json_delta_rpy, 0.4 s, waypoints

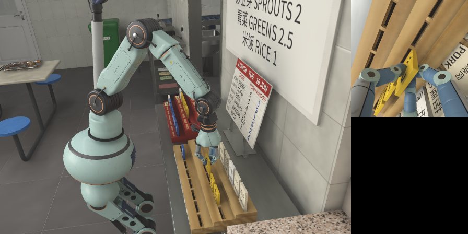R 374 -286 121, 1 0 -100, 100 0 1, 2, tips 0 -13 146, 6 5 145, -4 5 146. Base. Camera 170 -1198 815, 8 88 -46, 99 -12 -6

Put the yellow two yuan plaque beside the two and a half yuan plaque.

{"arm": {"position": {"x": -1.3, "y": 165.0, "z": 14.6}, "rotation": {"roll": 0.1, "pitch": 0.1, "yaw": 0.0}, "grip": 0.22, "thumb": {"thumb_x": 0.0, "thumb_y": 27.0, "thumb_z": -17.4}, "index": {"index_x": -29.7, "index_y": -18.5, "index_z": -27.8}, "middle": {"middle_x": 29.7, "middle_y": -19.2, "middle_z": -29.3}}}
